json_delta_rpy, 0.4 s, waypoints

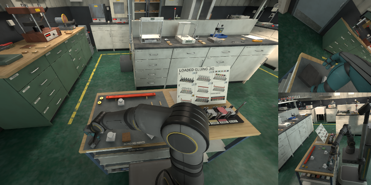R 306 371 81, -1 0 -100, 48 88 0, 56, tips 13 5 105, 18 74 106, 3 73 105. Base. Camera 23 151 631, 74 -8 -67, -10 -99 0

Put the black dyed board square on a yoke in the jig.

{"arm": {"position": {"x": -4.8, "y": 16.5, "z": -6.7}, "rotation": {"roll": 0.3, "pitch": -0.1, "yaw": 0.1}, "thumb": {"thumb_x": 0.0, "thumb_y": 0.3, "thumb_z": 0.0}, "index": {"index_x": -0.1, "index_y": -0.2, "index_z": 0.0}, "middle": {"middle_x": 0.0, "middle_y": 0.2, "middle_z": 0.0}}, "base": {"forward": 0.0, "left": 0.1, "turn_left": 0.0}}
